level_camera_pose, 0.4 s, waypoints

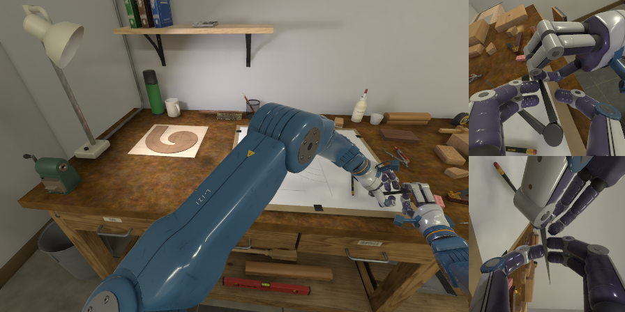R 510 461 462, 11 -3 99, -16 -99 -1, 0, tips 0 -11 129, 12 6 130, -12 7 130. L 473 473 451, 79 60 -14, -39 30 -87, 21, tips 0 19 129, 12 -18 130, -12 -18 130. Camera 1462, -1 58 81, 100 2 0
R628615366511497599484401499000t500500500i500500500m500500500 L618618363579560486461530413021t500500500i500500500m500500500

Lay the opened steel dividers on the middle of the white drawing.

R627615366511497599485401499000t500509496i500492495m500491495 L618618363582556487461537415009t500495500i500506500m500506500
